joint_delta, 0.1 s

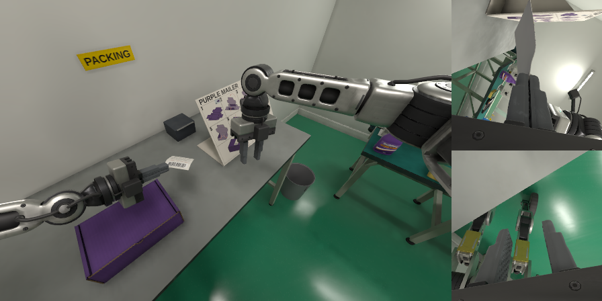R joints 87 22 -90 84 98 -95 36, 444 -72 213, -21 0 -98, 42 -90 -9, 36. L joints 46 80 -85 126 -79 -12 -113, 415 178 199, 69 -67 -28, 37 0 93, 0. Torso joints 487. Base. Head 0 45. Camera 122 0 562, 71 0 -71, 0 -100 0

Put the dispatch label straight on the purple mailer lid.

R500499500500500500501500 L498502500501493499506500 B500500568
